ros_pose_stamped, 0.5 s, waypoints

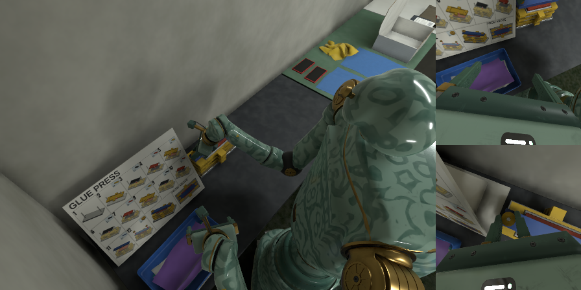R 540 -205 111, 50 3 -87, 7 -100 1, 27. L 401 110 213, 27 -57 -78, -90 -44 1, 110. Base. Camera 315 383 992, 13 -59 -80, -98 -21 0
right_pose: {position: {x: 0.5403, y: -0.2046, z: 0.1114}, orientation: {x: -0.965, y: -0.033, z: -0.258, w: 0.006}}
right_gripper: {position: 0.0271}
left_pose: {position: {x: 0.4007, y: 0.1096, z: 0.2132}, orientation: {x: 0.802, y: -0.498, z: 0.279, w: 0.180}}
left_gripper: {position: 0.1100}
base: {forward: 0.0000, left: 0.0000, turn_left: 0.000}

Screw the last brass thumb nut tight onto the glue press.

right_pose: {position: {x: 0.5399, y: -0.2035, z: 0.1119}, orientation: {x: -0.955, y: 0.139, z: -0.259, w: -0.039}}
right_gripper: {position: 0.0160}
left_pose: {position: {x: 0.4003, y: 0.1095, z: 0.2134}, orientation: {x: 0.801, y: -0.498, z: 0.279, w: 0.180}}
base: {forward: -0.0001, left: 0.0000, turn_left: 0.000}
